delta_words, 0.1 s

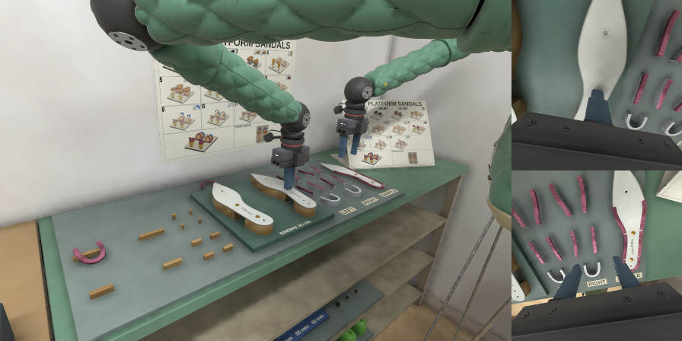R 333 310 970, 0 100 -1, 80 1 61, 58. L 115 372 816, 0 100 0, 80 0 60, 0. Camera 441, 2 37 93, 100 -4 0

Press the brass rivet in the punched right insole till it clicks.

R near 1 L down 13 near 1
